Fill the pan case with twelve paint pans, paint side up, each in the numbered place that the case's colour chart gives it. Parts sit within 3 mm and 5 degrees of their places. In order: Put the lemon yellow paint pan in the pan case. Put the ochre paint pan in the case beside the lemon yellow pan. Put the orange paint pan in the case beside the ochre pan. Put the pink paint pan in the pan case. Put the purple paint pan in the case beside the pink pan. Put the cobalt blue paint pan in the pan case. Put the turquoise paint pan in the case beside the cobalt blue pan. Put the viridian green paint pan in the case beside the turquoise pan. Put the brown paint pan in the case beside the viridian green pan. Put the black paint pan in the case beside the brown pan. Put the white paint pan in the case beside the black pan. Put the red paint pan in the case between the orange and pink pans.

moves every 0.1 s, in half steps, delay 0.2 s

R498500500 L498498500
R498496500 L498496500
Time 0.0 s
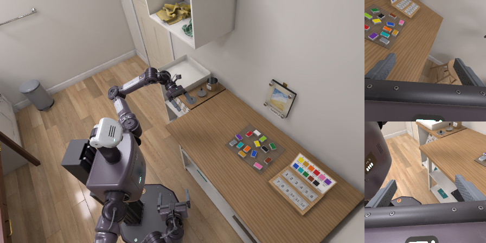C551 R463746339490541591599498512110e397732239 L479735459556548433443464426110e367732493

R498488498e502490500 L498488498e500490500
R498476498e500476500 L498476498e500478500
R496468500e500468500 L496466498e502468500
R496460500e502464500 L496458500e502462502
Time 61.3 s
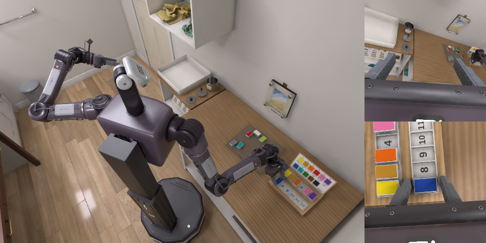C551 R604807374530585457418500442054e512750348 L384683506584548526546464419110e309681417

R465468551500496500500
R448476572500494500500
R441486586500494500500
R437494591500496500500
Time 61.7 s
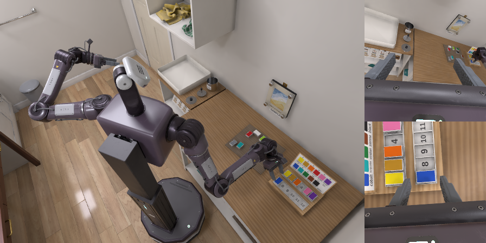C551 R598800382531585458420500441054e512749347 L384683506584548526546464419110e309681417

R436498593500496500500
R436500593501494503500
R438500594501494503500
R439500592502494501500
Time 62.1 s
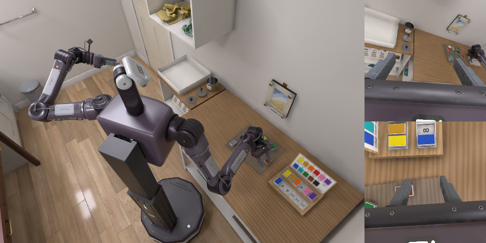C551 R584799403533585459422500437054e517749351 L384683506584548526546464419110e309681417

R437502591502494501500
R437504591500494500500
R442506583500494500500
R452508569
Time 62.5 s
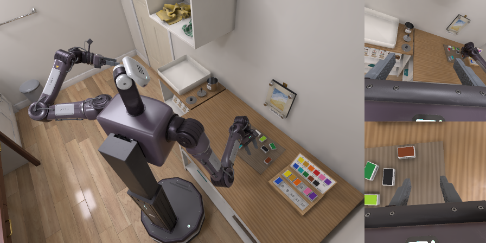C551 R570799423535585461425500434054e521750362 L384683506584548526546464419110e309681417

R466514549502496501500
R480514529
R491510512
hold
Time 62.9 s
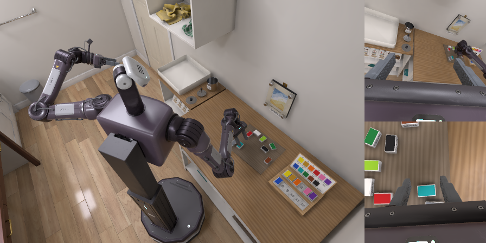C551 R561801437536585462427500431054e522751370 L384683506584548526546464419110e309681417

hold
hold
R500524496
R500548496
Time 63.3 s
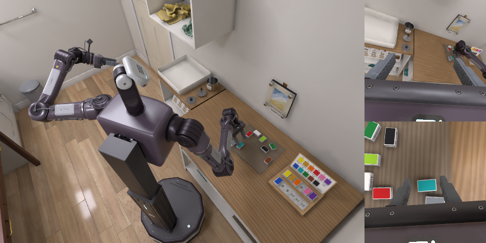C551 R560802438536585462427500431054e522751371 L384683506584548526546464419110e309681416

R500548496
R503534499500500500486
R501520498
R501508498
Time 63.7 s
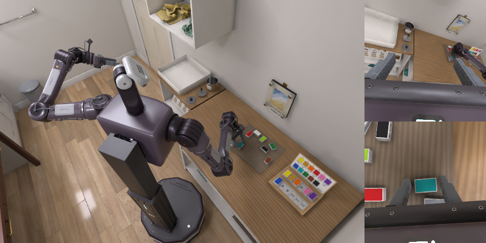C551 R560812438536585462427500431054e520752372 L384683506584548526546464419110e309681417

hold
hold
hold
hold
hold
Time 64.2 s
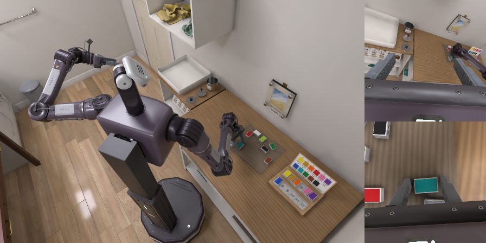C551 R560813438536585462427500431054e520752372 L384683506584548526546464419110e309681417

hold
hold
R499482497500500500495
R501462496
R510454485
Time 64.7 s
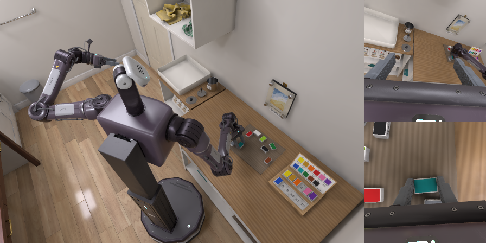C551 R560811438536585462427500431044e520752371 L384683506584548526546464419110e309681417

R520454469500502500500e509492476
R536464445500504500500e506490462
R550474425500506500500e499492448
R560484412500506500500e492492443
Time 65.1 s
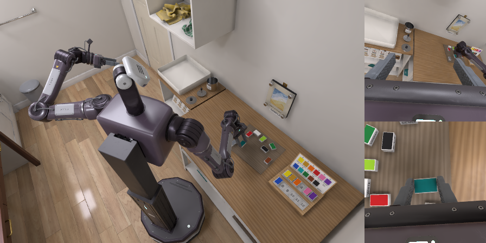C551 R564802432536585462426500432044e522751365 L384683506584548525545464419110e309681416

R562492406500504500500
R563498404500504500500
R562500406500506500500
R562500406498506499500
